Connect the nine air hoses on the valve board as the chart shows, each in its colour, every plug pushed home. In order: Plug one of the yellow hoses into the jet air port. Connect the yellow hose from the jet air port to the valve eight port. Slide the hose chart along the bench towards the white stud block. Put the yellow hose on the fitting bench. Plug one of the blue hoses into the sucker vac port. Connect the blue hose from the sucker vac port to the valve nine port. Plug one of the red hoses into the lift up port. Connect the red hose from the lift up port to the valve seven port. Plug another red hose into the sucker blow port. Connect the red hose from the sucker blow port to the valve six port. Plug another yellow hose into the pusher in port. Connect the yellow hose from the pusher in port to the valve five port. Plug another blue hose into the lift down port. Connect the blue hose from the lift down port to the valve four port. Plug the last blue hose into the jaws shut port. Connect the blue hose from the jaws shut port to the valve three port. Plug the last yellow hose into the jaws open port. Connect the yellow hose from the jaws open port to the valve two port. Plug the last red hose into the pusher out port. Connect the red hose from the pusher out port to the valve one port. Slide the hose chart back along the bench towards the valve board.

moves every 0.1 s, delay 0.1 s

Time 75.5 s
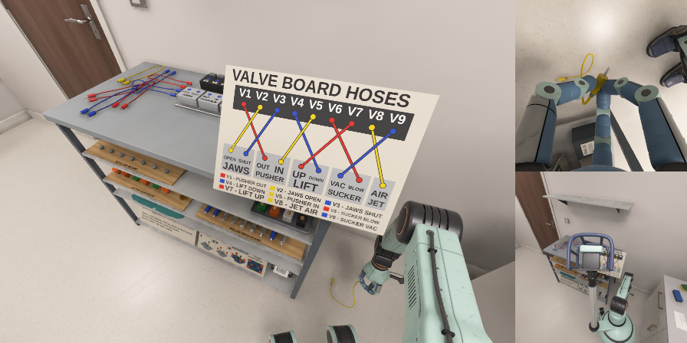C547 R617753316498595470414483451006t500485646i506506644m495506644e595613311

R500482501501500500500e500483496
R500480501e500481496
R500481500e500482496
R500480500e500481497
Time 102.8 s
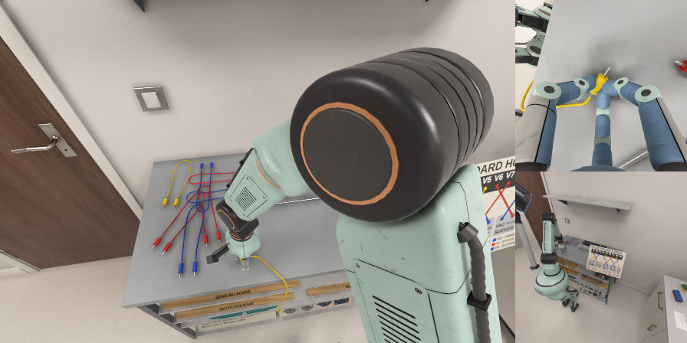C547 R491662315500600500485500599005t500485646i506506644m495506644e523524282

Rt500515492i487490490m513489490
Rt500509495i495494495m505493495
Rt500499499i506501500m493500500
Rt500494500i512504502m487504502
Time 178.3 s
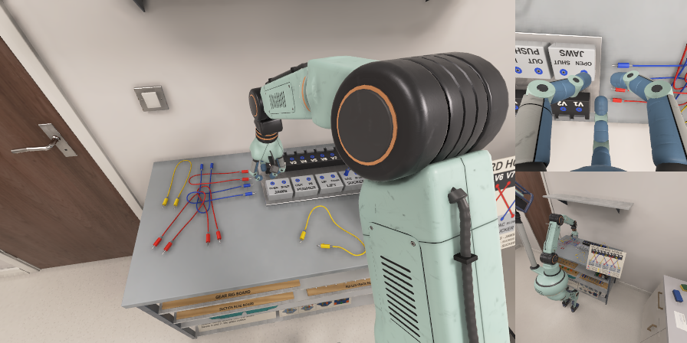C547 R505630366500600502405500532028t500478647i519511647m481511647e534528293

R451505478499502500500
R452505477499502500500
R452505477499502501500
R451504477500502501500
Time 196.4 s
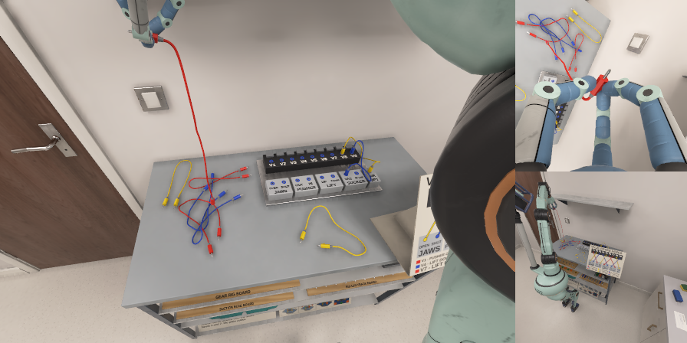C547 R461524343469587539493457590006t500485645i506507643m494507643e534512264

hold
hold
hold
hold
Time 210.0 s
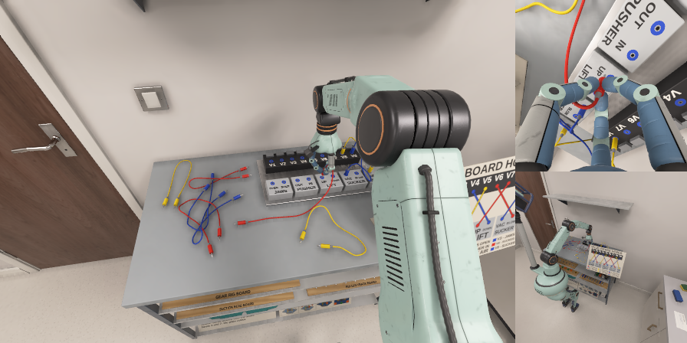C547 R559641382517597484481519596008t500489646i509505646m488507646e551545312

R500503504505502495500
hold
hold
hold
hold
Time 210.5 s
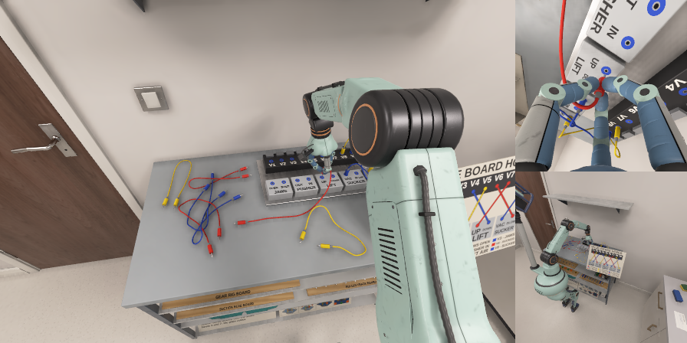C547 R559642384525596491486513598008t500489646i509505646m488507646e548544311

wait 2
R500501499
hold
R500500500
hold
R500501500500501500500
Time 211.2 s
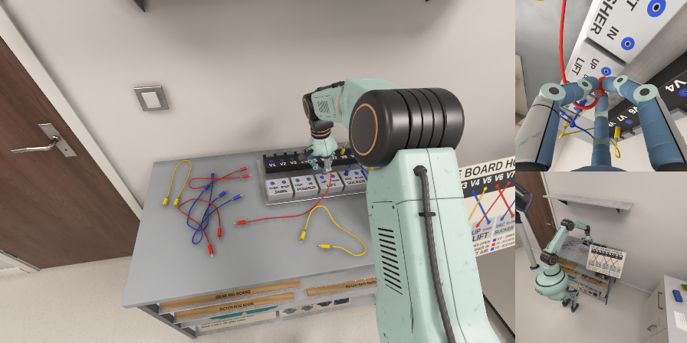C547 R559643383525596491486513598008t500489646i509505646m488507646e548544311

R501503500501501501500
R501504500501501501500i487494493m513490492
R501503500
R500504500
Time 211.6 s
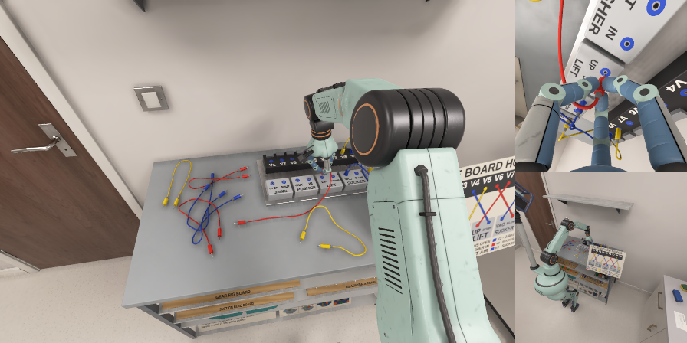C547 R560644383524597491487512598008t500489646i509505646m488507646e548544311

R500504500
R500504500
R500504500
R500503500
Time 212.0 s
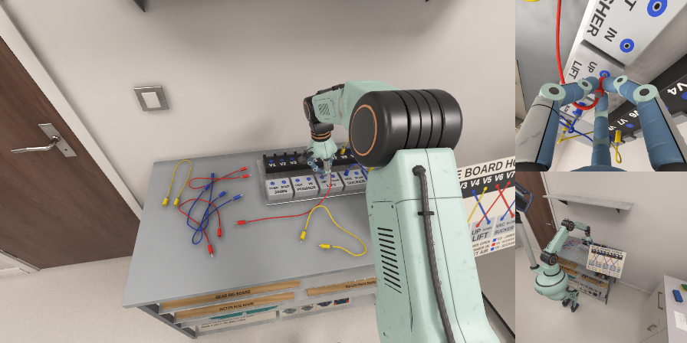C547 R560645383524597491487512598008t500489646i509505646m488507646e548545311

hold
hold
Rt499517491i480490487m520485486
R500502500t499522486i474486480m527482479
R500504500t499523486i474486479m527482478
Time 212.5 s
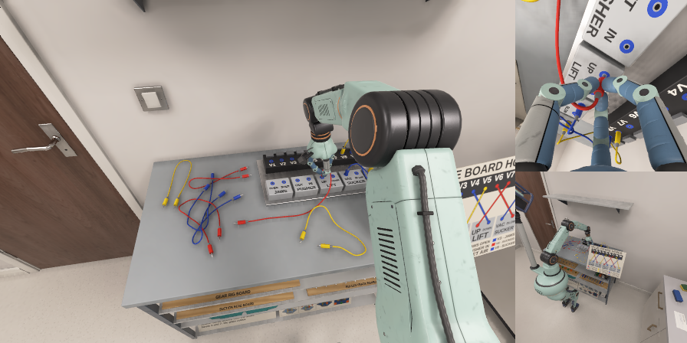C547 R560646383524597491487512598007t500489646i508505646m488507646e548545311

R500507500t499523486m528482478
R501509500t499522486i475487480
R501510500
R500510500
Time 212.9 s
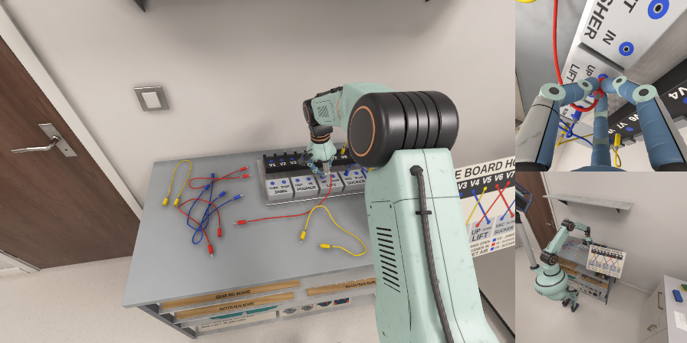C547 R560647384524597491487512598006t500489646i507504645m488506646e548546312

R500511500
R501511500i475485480m529484479
R501507500
R501503500
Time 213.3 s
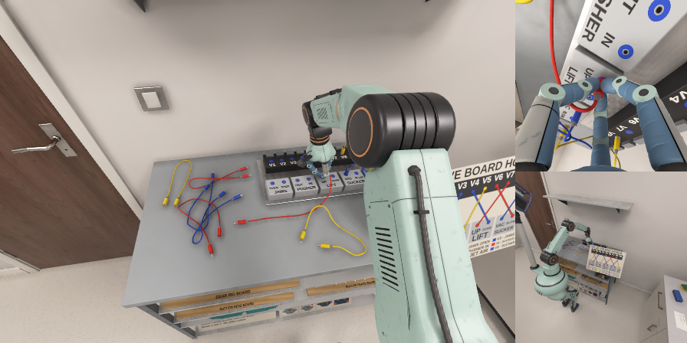C547 R559649384524597491487512598006t500489646i507504645m488506646e548547313

R501500500
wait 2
R501500500t500517490i480488485m522487485
Rt500506497i493496496m508495496
R501499500t500499500i501500500m499500500
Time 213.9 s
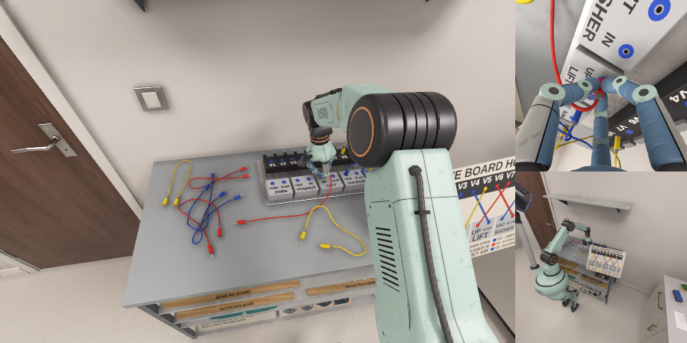C547 R560648383524597491487512598006t500489646i507504646m488507646e548546312

R501498500t500497500i502501500m497501500
R500494500t500495500i504502500m496502500
R500489500t500482500i517510500m486508500
R500482500t500480500i522513499m485509500
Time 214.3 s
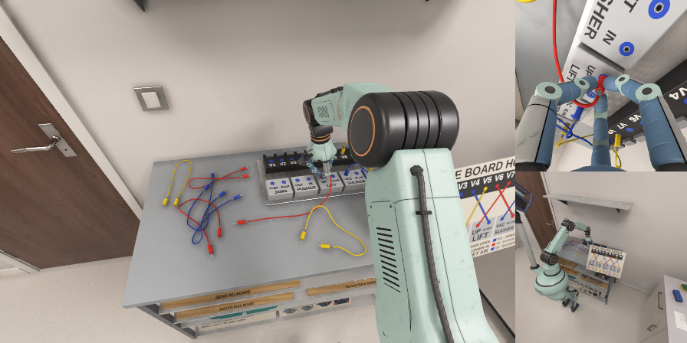C547 R560647383524597491487512598015t500485646i511506646m484508646e548546312

R500476500500500501500t500485500i516510500m488507500
R500467499501500505500t500494500i508504500m495504500
R501460499503500509500
R501457499504500510500
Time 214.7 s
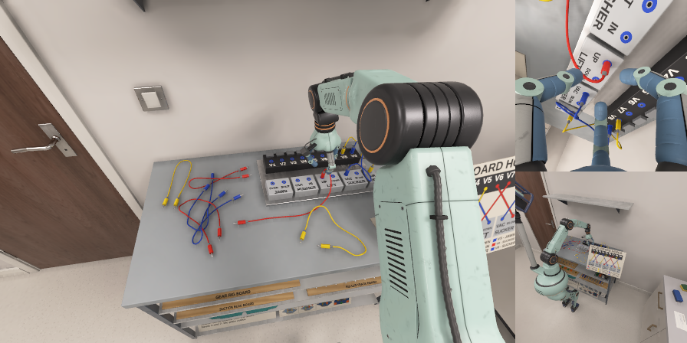C547 R560635383519598493487510599050t500467646i529517646m472516647e549541308

R501460499504500510500
R501476500502500506500
R500491500
R500500500500500501500
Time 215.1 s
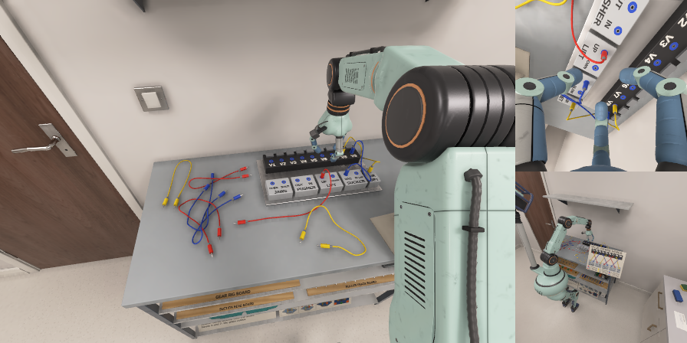C547 R559621383508600497486504599050t500467646i529516646m472517647e552533302

hold
R500500500
R496501498t500506500i496498500m505497500
R479503489t500511500i490495500m509494500
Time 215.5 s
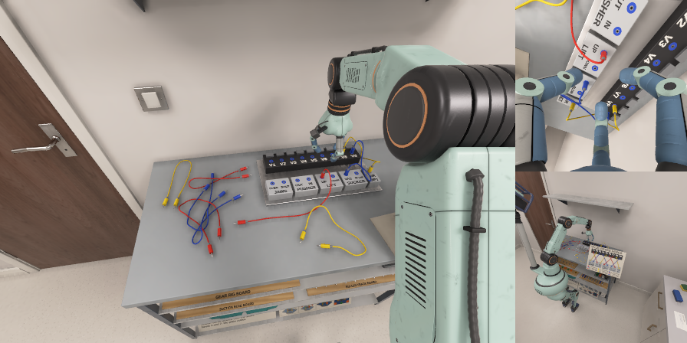C547 R559621383507600498486504599050t500467646i529516646m472517647e553533301

R461505479t500503500i498499500m501499500
R451505474501500501500t500505498i493496498m507496497
R451505473501501501500t500503500i497498500m504498500
R452505473m504498500
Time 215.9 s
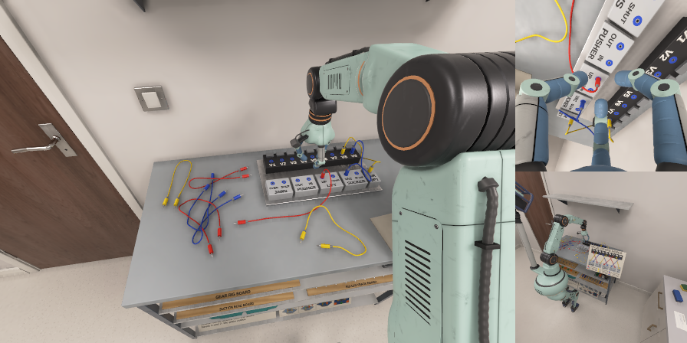C547 R543623374507600499486502599035t500474646i522513645m478513646e547529296

R452506473500500502500i498499501
R450506473500500502500t500503499i496498499m504497499
R450505473500501502500t500509496i488493494m512493494
R452506473500501502500t500503499i497498499m503498499
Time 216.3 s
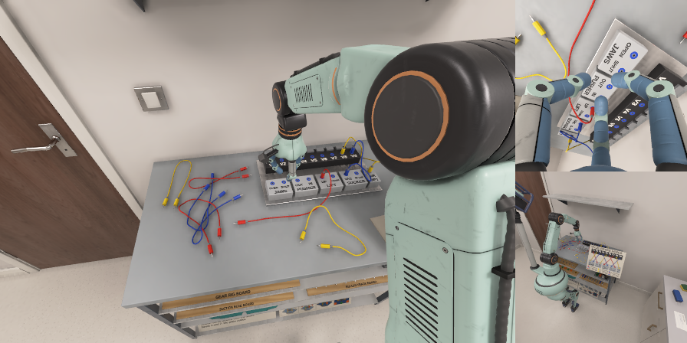C547 R521626363506600499487501599026t500479646i519511646m482510646e540524289

R452507474t500498502i502501502m497502502
R453511474500500502500t500495503
R455518475500500503500m495503502
R462530479
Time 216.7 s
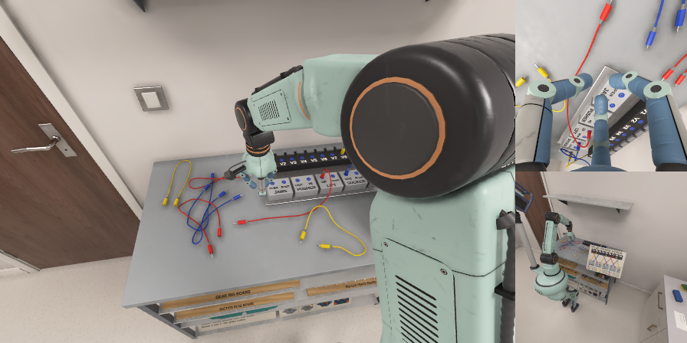C547 R501630351504600500487501599025t500479647i518510646m482510646e533523285

R469540484500501502500
R479548489500501502500
R487549493500500502500
R494532496500500502500
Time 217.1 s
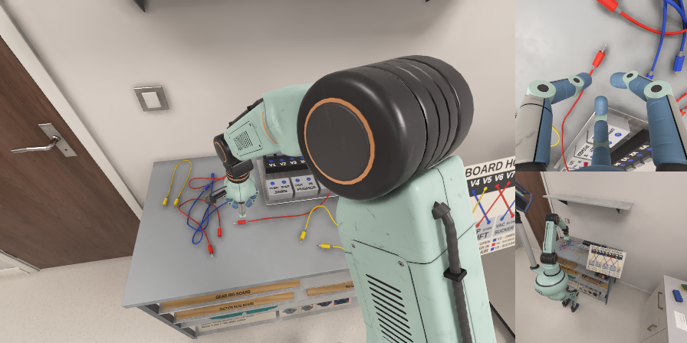C547 R489648345502600500488500599027t500478647i518510647m481511646e526528289

R498510499
hold
R501500500
hold
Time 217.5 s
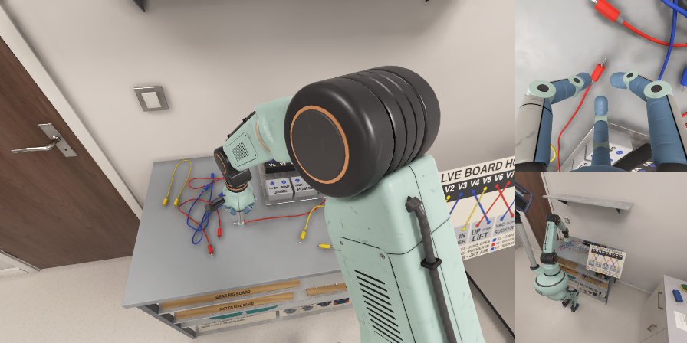C547 R487653344501600500488500599027t500478647i518510647m481511646e523531292

hold
R500510500500499500500t500501500i499500500m501499500
R501520499500498501500
R501521500
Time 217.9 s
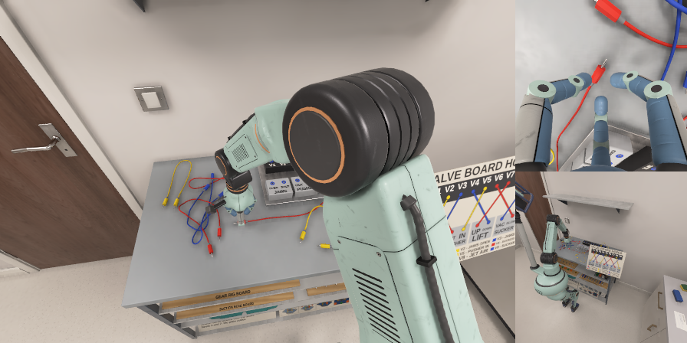C547 R488656344500600500487500599027t500479647i518511647m481511646e523532293

R500517500500499500500
R500511500
R500505500
R500504500
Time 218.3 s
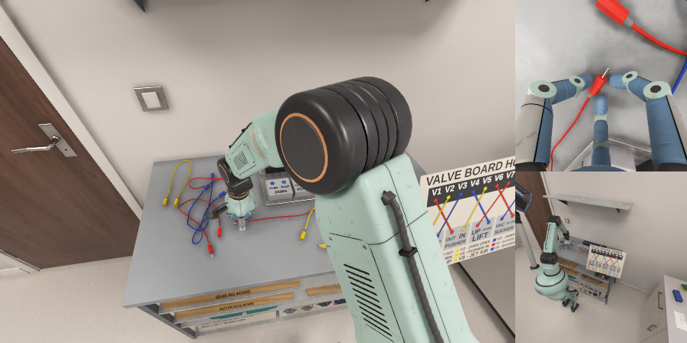C547 R488662344500600500486500599025t500480647i518510647m482510646e521535296

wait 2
Rt500505500i496497500m504498500
hold
Ri496497500m504498500
Rt500500501i498499500m504498500
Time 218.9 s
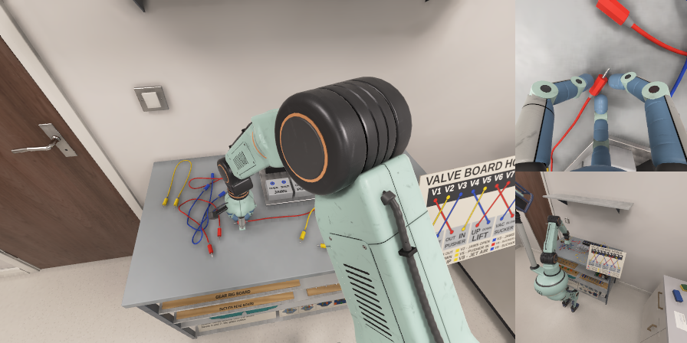C547 R488662344500600500486500599020t500483646i515509647m484509646e521535296

Rt500503499i496497498m504498498
R500504500t500510496i488493494m511494494
Rt500516492i482489489m518490489
Rt500516491i484490489m517488488
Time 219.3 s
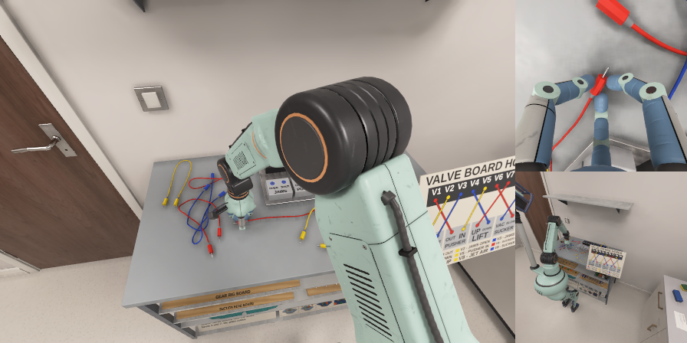C547 R488662344500600500486500599015t500484646i512507646m487509646e521535296

Rt500516492i490491493m514488491
Ri488490491m511490492
Ri489490492
hold
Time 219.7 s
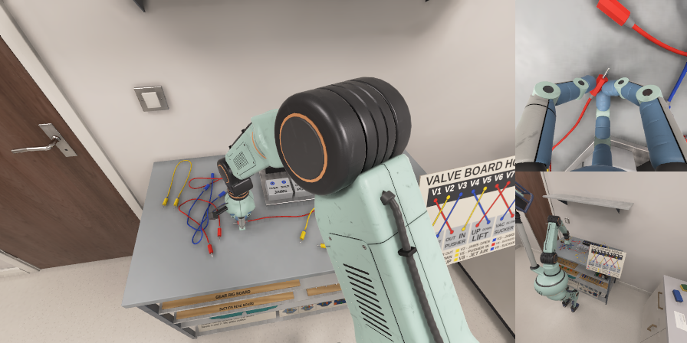C547 R488662344500600500486500599006t500485646i506506643m494507643e521535296

hold
R500496501
R501487501
R505469502502500501500
R511456505502501501500
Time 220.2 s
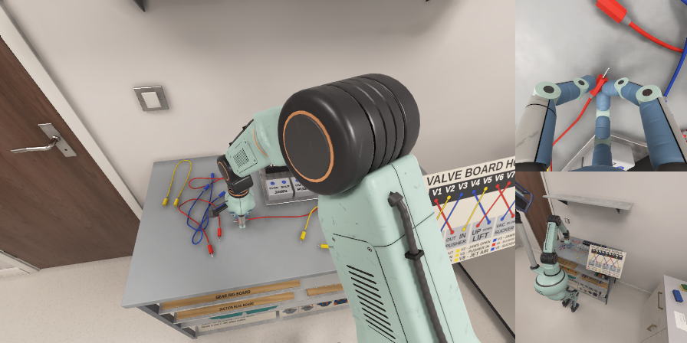C547 R488658344500600500486500599006t500485646i506506643m494507643e522534294

R524459512502501500500
R536470520503501500500
R543481525503501500500
R546488527502501500500
